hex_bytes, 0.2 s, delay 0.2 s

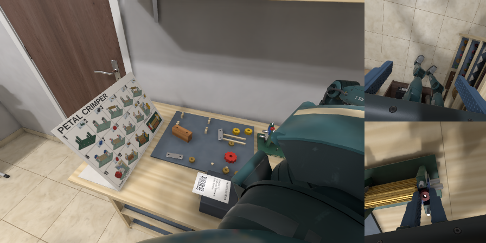R 524 481 471, 0 100 1, 96 1 -29, 15. L -466 291 -59, 0 100 0, 32 0 95, 110. Base. Head -42 41. Camera 589, 0 66 76, 100 0 0

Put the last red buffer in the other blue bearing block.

8008008007FF80080AC29800800800800800800000800800800800800
